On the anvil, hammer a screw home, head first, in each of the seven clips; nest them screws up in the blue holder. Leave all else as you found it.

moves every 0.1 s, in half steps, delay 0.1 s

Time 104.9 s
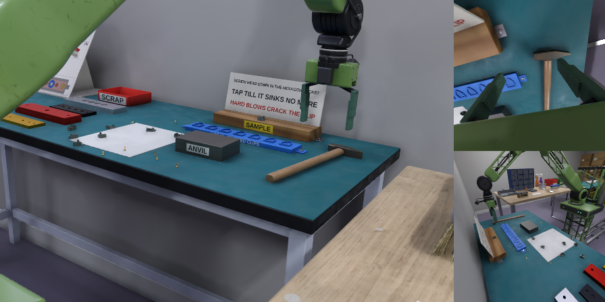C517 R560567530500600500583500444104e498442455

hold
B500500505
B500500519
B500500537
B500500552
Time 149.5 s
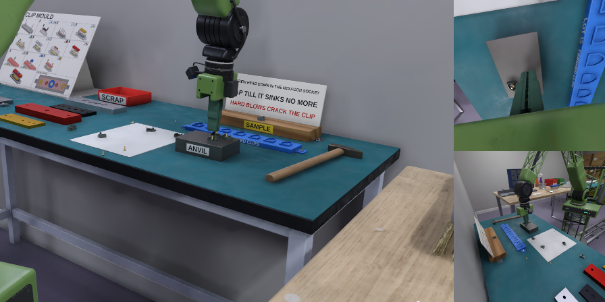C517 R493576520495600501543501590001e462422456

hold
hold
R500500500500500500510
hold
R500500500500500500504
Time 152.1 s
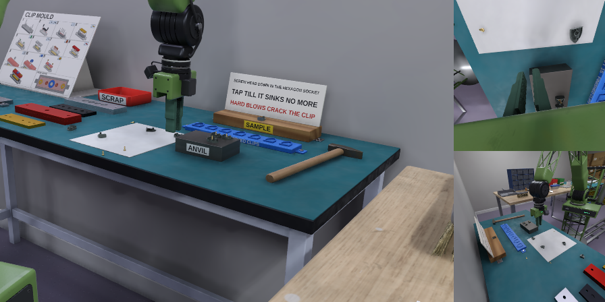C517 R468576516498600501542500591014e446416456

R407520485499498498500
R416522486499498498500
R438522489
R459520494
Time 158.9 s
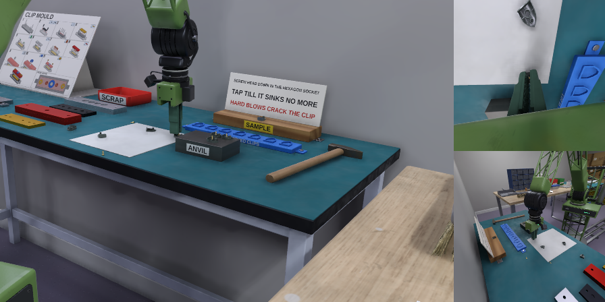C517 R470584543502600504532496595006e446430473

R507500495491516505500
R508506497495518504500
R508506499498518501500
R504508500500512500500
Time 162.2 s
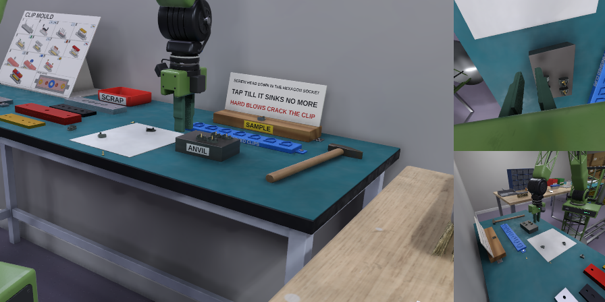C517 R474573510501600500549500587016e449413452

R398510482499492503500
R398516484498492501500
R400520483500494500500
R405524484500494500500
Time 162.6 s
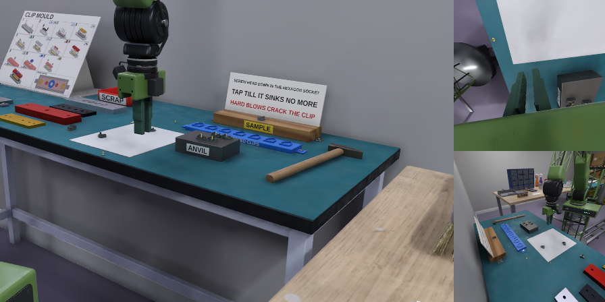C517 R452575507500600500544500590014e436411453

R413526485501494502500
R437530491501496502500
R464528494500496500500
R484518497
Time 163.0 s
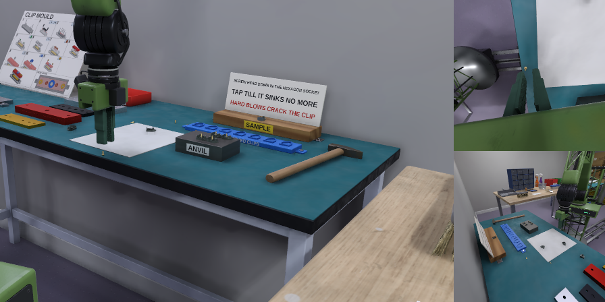C517 R434581504500600500541500591014e425412457

hold
hold
hold
R500510500500496500500
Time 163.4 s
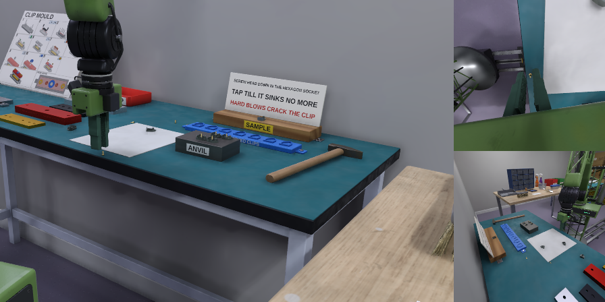C517 R432583503500600500540500592014e424413459

R500518500500494500486
R500516500
hold
R500504500
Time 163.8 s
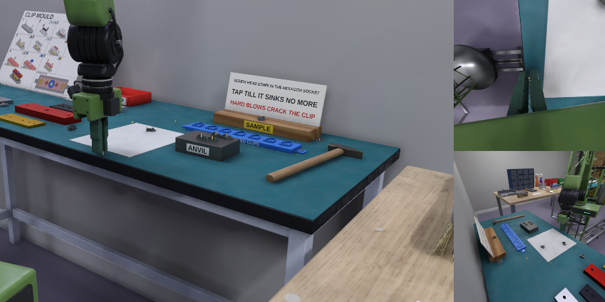C517 R432586503500600500537500593002e425415461

hold
hold
R498492507500506500500
R497480514500514500500
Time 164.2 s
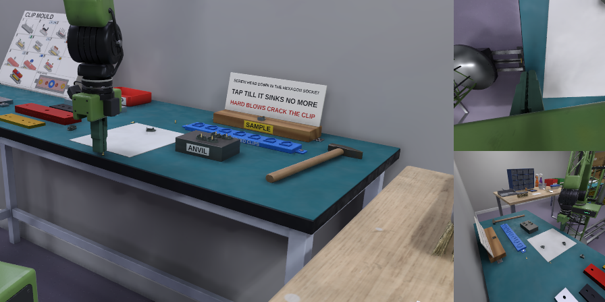C517 R432586503500600500537500593001e425415461

R494480524500524500500
R493486534501532502500
R493492539501534502500
R492492537500534500500
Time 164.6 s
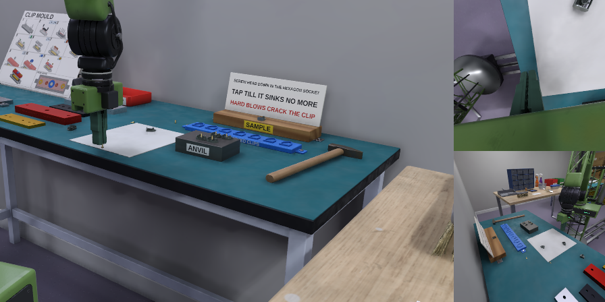C517 R431582508500600500552500585001e423414460

R491494540500534500500
R493496539500536500500
R493496539500536500500
R490496538500534500500
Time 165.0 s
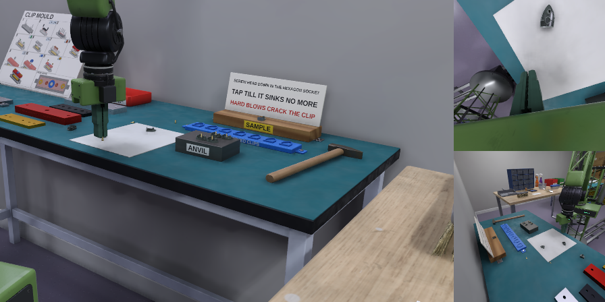C517 R429581517500600500573500568001e422416462

R490496538500534500500
R493496539502534499500
R493498539500534500500
R491498540500534500500
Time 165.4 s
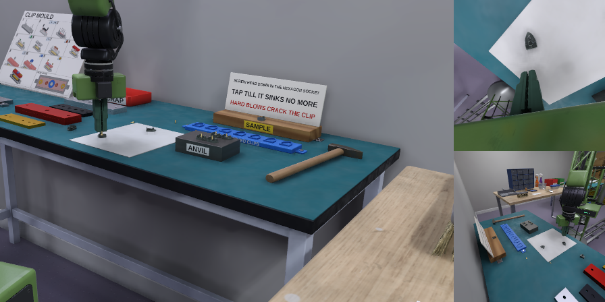C517 R427580525500600500588500547001e420418465

R491500540500534500500
R492500537502534499500
R492502537502532499500
R492504531500528500500
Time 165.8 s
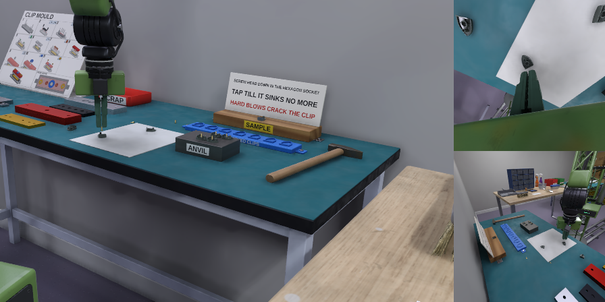C517 R426580534500600500597500522001e419421469

R497508520501518502500
R500510506501508502500
R501508502
R498506501
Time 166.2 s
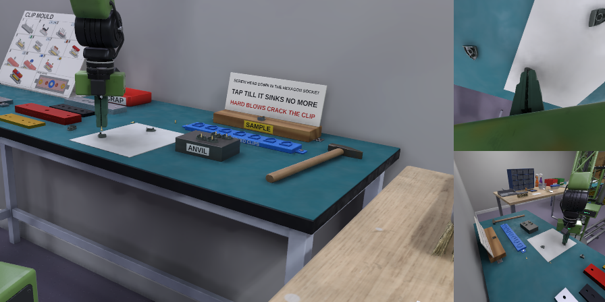C517 R425581538500600500600500508001e418424472

R500504500
hold
hold
hold
R500500500502502499500
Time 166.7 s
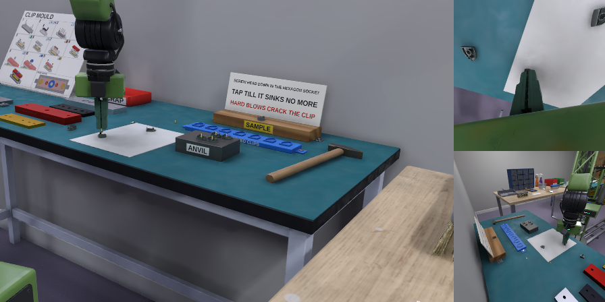C517 R425582538500600500600500508001e418424472

R500502500506504500500
R500502500
R500502500
R500504500
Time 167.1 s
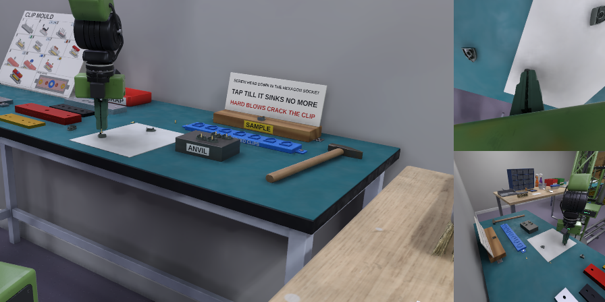C517 R425583538500600503600500506001e418424472

hold
hold
hold
R500500500496500501500
R499502498492500503500
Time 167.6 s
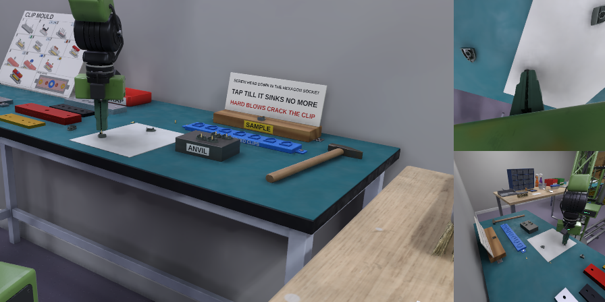C517 R425583538500600503600500506001e418424472

hold
hold
hold
hold
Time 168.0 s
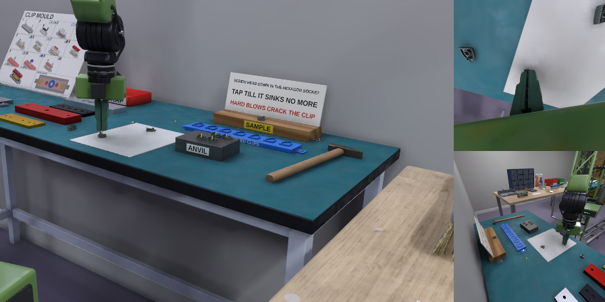C517 R425583538498600500600502506001e419425473

hold
R501500502502500495500
R501500502504500492500
R500500500504500494500
hold
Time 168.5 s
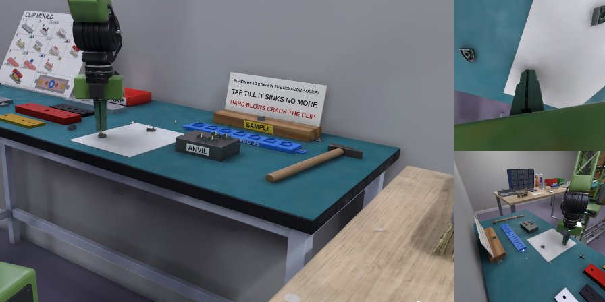C517 R425583538502600501600498506001e418424473

hold
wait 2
R500504500
R500506500
hold
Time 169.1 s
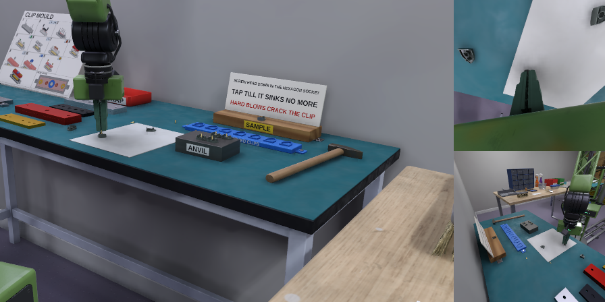C517 R425584538502600502600498506001e417424473

hold
hold
R500500500500500500510
hold
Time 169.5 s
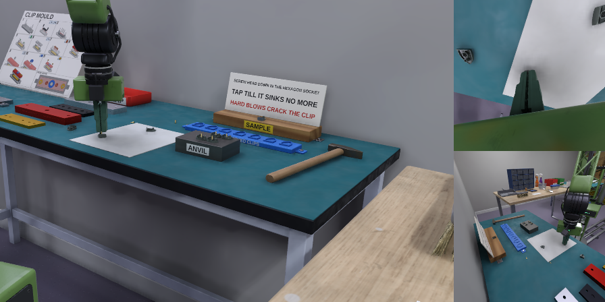C517 R425584538502600502600498506002e417425473

hold
hold
hold
R500500500500500500492
hold
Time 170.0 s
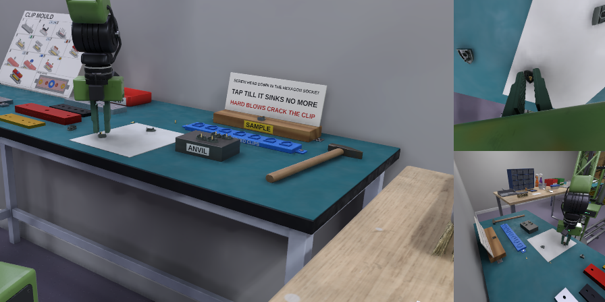C517 R425584538502600502600498506016e417425473

hold
hold
R500496500500500500521
R500492500500496500500
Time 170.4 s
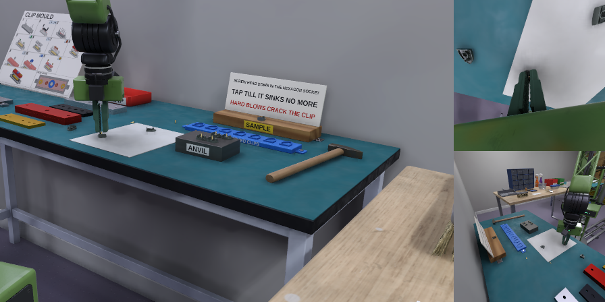C517 R425584538502600502600498506006e417425473

R500494496497476503500
R499500492495454504500
R501506491497444503500
R499508492498446501500
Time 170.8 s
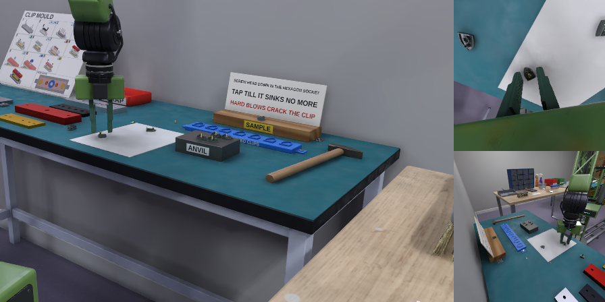C517 R425583537500600500596500529027e418424472

R500510496500466500500
R499510498500488500490
R500508500
hold
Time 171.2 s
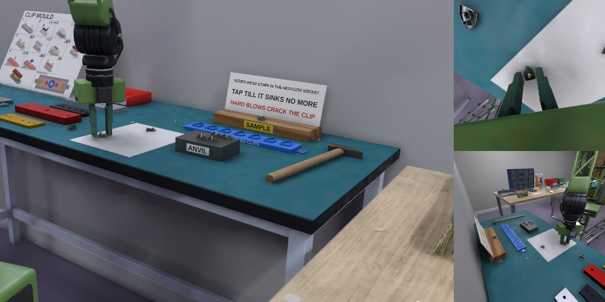C517 R425585536500600500587500549020e418425473

hold
hold
R506490500500510500500
R514478497500522500500
R530474493500538500500
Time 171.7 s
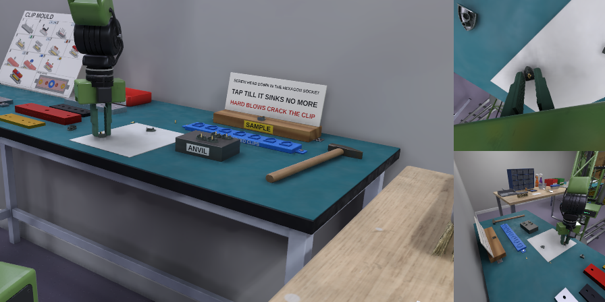C517 R425585536500600500589500546019e419425473

R541478491500552500500
R552484490500560500500
R553486489500562500500
R552488490500562500500
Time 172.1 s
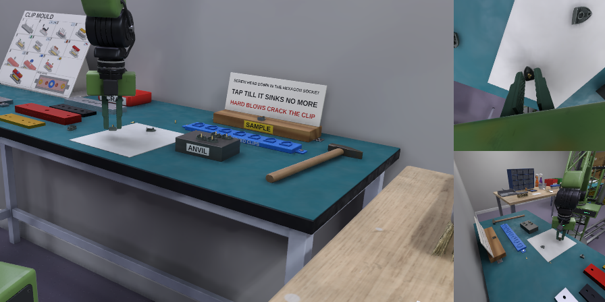C517 R434580534500600500599500511019e424422469

R553488489500560500500
R553490489500560500500
R553492489500562500500
R553492489499562498500
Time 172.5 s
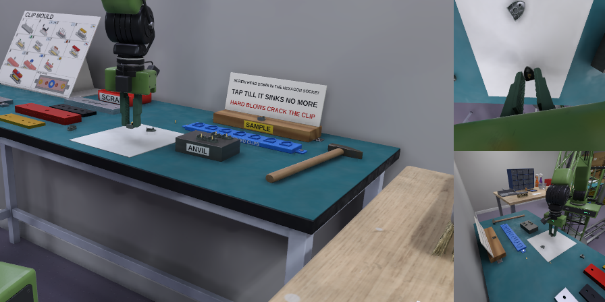C517 R445577532500600500594500465019e431420466

R553492489499560498500
R553492489500560500500
R555492488500562500500
R553494489500562500500
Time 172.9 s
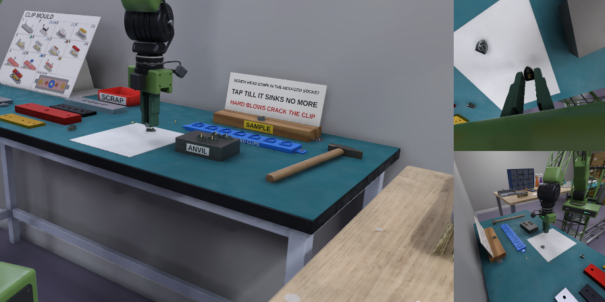C517 R457576530500600500568500427019e438419463

R553496489500560500500
R553496489500560500500
R553496489500562500500
R553496489499562498500
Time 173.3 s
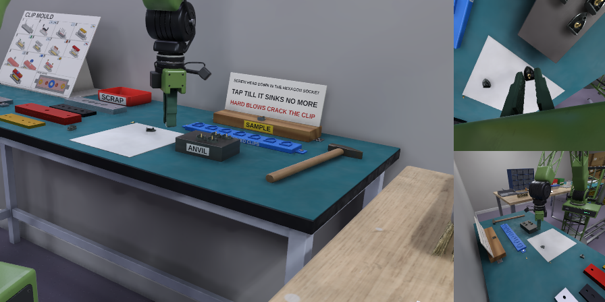C517 R469574527500600500527500404019e445419461

R555498488499560498500
R553498489500560500500
R553500489500560500500
R547504489500554500500
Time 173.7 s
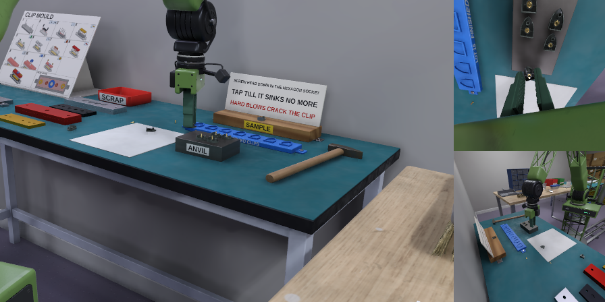C517 R481574525500600500481500402019e452420459

R538510493500544500500
R522514496499528498500
R510518498500514500508
R502514499
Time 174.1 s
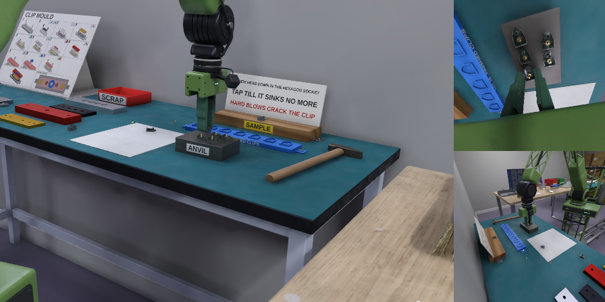C517 R489576523500600499450500414019e457422459

hold
R498500501
hold
hold
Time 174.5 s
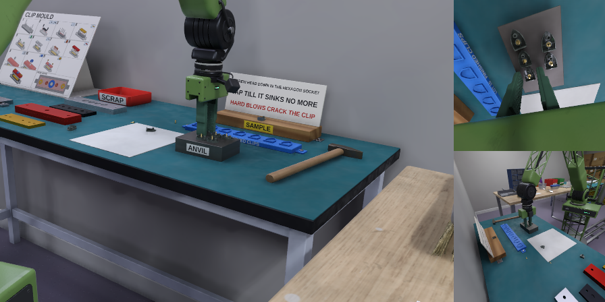C517 R489577523499600500448500415027e458423459

R498486505
R494472513500500500487
R485476540500496500500
R474492569500494500500
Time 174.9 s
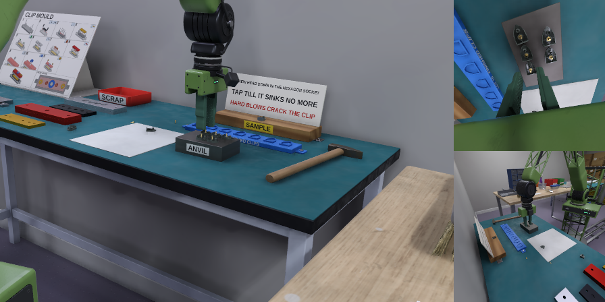C517 R488573525500600500448500414024e457421458

R467504591500492500500
R464508599500492500500
R461512602500492500500
R461516602502490499500
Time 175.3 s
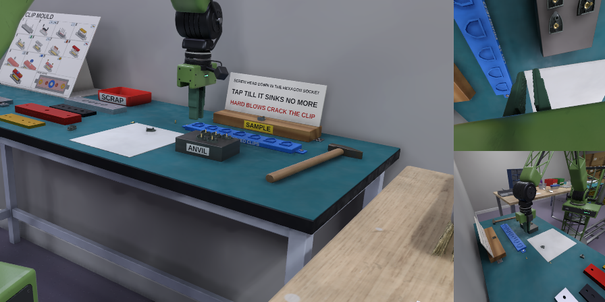C517 R481574545500600499453499411014e452428468

R463518601502490499500
R462520599500492500500
R463524597500492500500
R467526589502492499500
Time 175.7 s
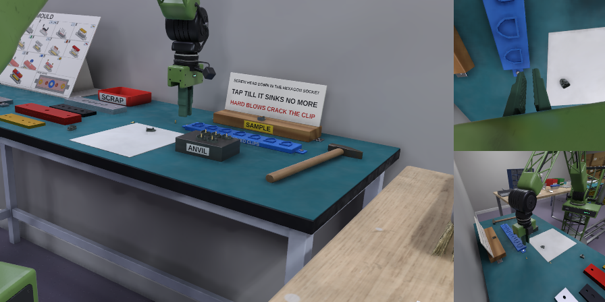C517 R473578567500600499460499408014e447439481

R474526567502494499500
R484522542502496499500
R495512521
R498506507
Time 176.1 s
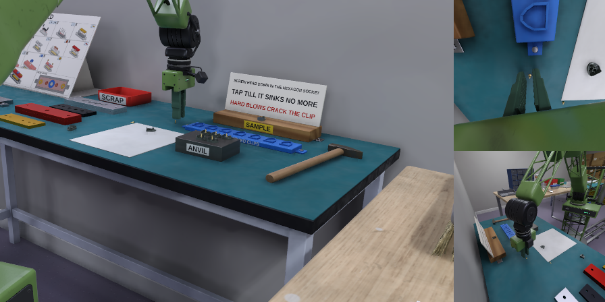C517 R468583580500600499464500407014e444450491

hold
hold
R499504498501494502500
R499508498501488502500
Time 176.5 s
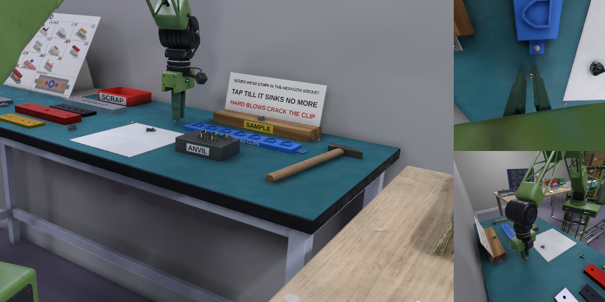C517 R468584580500600500464500407014e443451491

R500510500500490500500
R500510500
R500508500500498500500
hold
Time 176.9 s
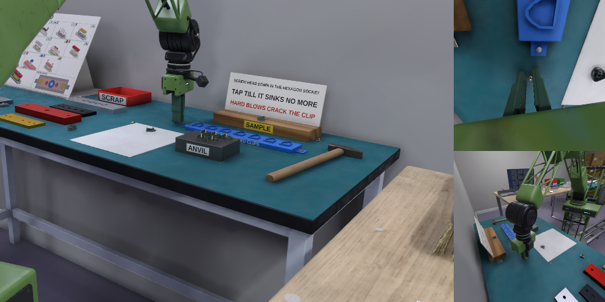C517 R468586580500600500470500405014e444452492

hold
R500498500500500500486
R500500500
hold
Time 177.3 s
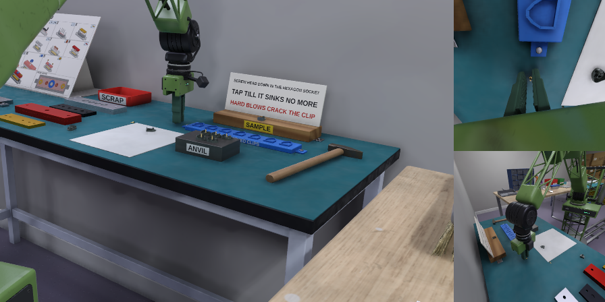C517 R468586580500600500470500405008e444452492

hold
hold
hold
hold
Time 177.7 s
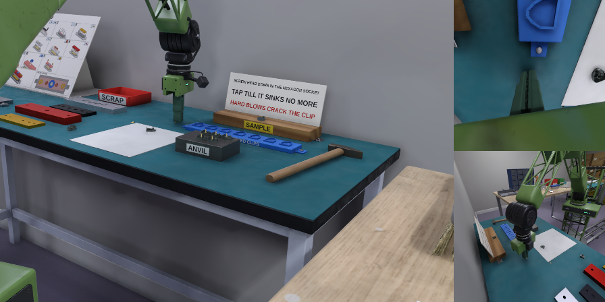C517 R468586580500600500470500405001e444452492

R500502500
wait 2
R495490491500494500500
R489480481500484500500
R476474458500468500500
R464482437500452500500
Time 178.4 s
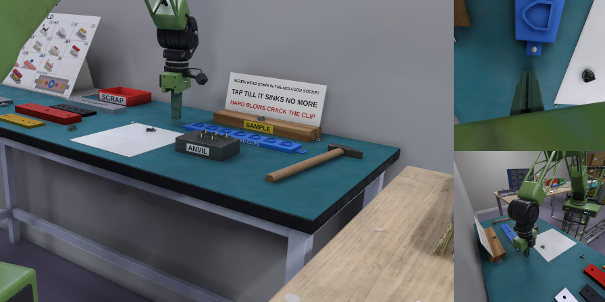C517 R466583577500600500479500402001e443449490

R455484425500444500500
R455488423498442501500
R463494433498450501500
R472500448500464500500
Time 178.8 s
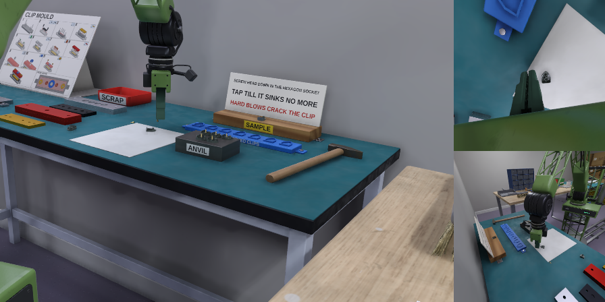C517 R456580561500600500520500402001e438437482

R483506470498478501500
R491508488498490501500
R499510498
R500508500
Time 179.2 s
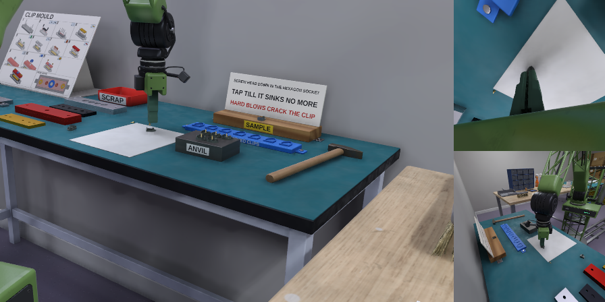C517 R453582555500600500534500406001e436433479

R500506500500500500500
hold
hold
hold
R500500500500500496500
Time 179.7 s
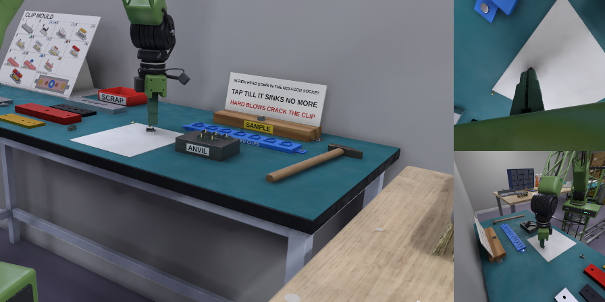C517 R453583555500600500534500406001e436434479

R502502499502502493500
hold
R502502499
R500502500
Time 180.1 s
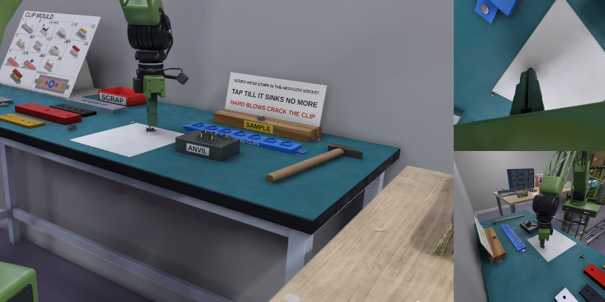C517 R454583555503600501533500406001e435434479

R500504500
hold
hold
hold
R500504500
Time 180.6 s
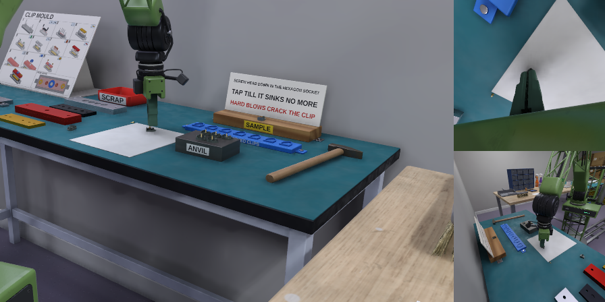C517 R453583555503600500533500406001e435434480

R500508500
hold
hold
hold
